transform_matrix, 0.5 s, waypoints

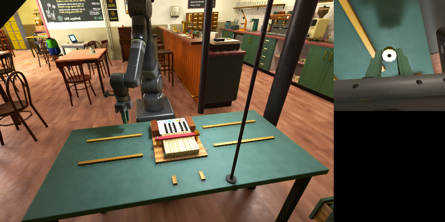R 307 -174 829, 0 0 -100, -95 30 0, 24. Base. Camera 1131 -67 1323, -86 13 -49, 16 99 -3
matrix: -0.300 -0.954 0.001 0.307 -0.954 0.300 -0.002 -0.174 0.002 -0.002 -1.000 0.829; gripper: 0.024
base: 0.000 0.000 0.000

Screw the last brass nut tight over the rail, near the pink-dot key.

matrix: 0.252 -0.968 -0.004 0.338 -0.968 -0.252 -0.001 -0.145 0.000 0.004 -1.000 0.886; gripper: 0.000
